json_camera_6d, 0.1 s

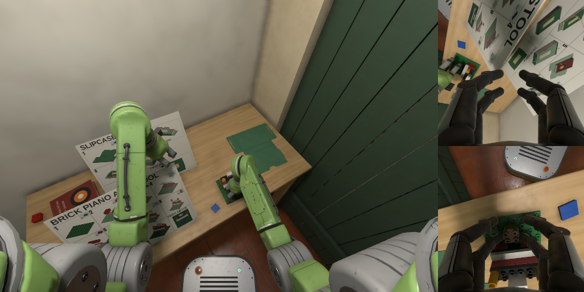R 86 215 862, 0 57 82, -96 24 -17, 42, tips 19 -29 146, 18 29 147, -18 21 149, -18 -22 149. L -198 34 657, 0 34 94, -87 -46 17, 25, tips 19 21 147, 18 -21 146, -18 -20 147, -18 20 147. Base. Head 0 55. Camera 864, 0 -57 -82
{"right": {"position": [0.086, 0.215, 0.862], "rotation": [0.295, 0.784, -0.547, -0.956, 0.242, -0.168], "gripper": 0.042, "thumb": [0.019, -0.029, 0.146], "index": [0.018, 0.029, 0.147], "middle": [-0.018, 0.021, 0.149], "ring": [-0.018, -0.022, 0.149]}, "left": {"position": [-0.198, 0.034, 0.657], "rotation": [-0.492, 0.817, -0.300, -0.870, -0.463, 0.166], "gripper": 0.025, "thumb": [0.019, 0.021, 0.147], "index": [0.018, -0.021, 0.146], "middle": [-0.018, -0.020, 0.147], "ring": [-0.018, 0.020, 0.147]}, "base": [0.000, 0.000, 0.000], "head": [0.000, 0.961]}

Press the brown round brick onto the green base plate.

{"right": {"position": [0.086, 0.216, 0.864], "rotation": [0.302, 0.782, -0.546, -0.953, 0.247, -0.173], "gripper": 0.042, "thumb": [0.019, -0.030, 0.146], "index": [0.018, 0.029, 0.147], "middle": [-0.018, 0.016, 0.148], "ring": [-0.018, -0.017, 0.148]}, "left": {"position": [-0.198, 0.034, 0.657], "rotation": [-0.492, 0.817, -0.300, -0.870, -0.463, 0.166], "gripper": 0.025, "thumb": [0.019, 0.021, 0.147], "index": [0.018, -0.021, 0.147], "middle": [-0.018, -0.020, 0.146], "ring": [-0.018, 0.020, 0.147]}, "base": [0.000, 0.000, 0.000], "head": [0.002, 0.960]}
